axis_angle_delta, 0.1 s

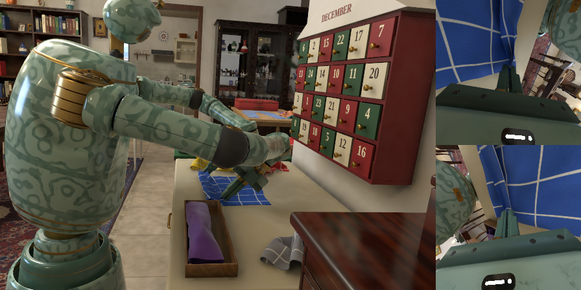R 485 -35 772, -66 4 -75, 75 5 -66, 2. L 446 194 775, -67 -5 -74, -75 6 66, 4. Base. Camera 342 -908 1118, 12 97 -21, 99 -11 6

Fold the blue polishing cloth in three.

right position: -0.1 -0.3 0.0; rotation: 0.89 0.46 0.06 3.9; gripper: 0.0
left position: 0.2 0.1 0.1; rotation: -0.88 0.45 -0.17 3.4; gripper: 0.4
base: 0.0 0.0 0.0
